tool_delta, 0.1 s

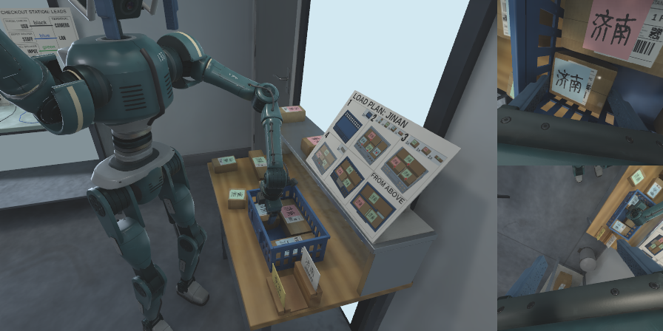R -164 54 492, 0 100 0, 51 0 86, 110. L 68 699 788, -8 93 37, 23 38 -90, 93. Base. Camera 775, 0 54 84, 100 0 0

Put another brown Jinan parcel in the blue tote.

R500500500 L500499487500500500499 B500500500
